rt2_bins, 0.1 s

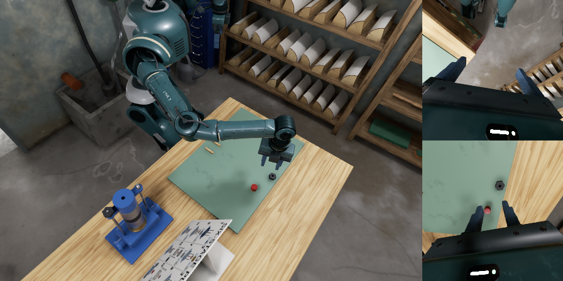R 551 -449 126, -1 0 -100, 99 -15 0, 42. L 271 98 273, 0 0 -100, 0 100 0, 110. Base. Camera 401 -994 937, -8 60 -79, 99 16 2

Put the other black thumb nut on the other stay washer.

0 135 132 119 127 128 153 158 128 128 128 128 128 128 0 128 128 128
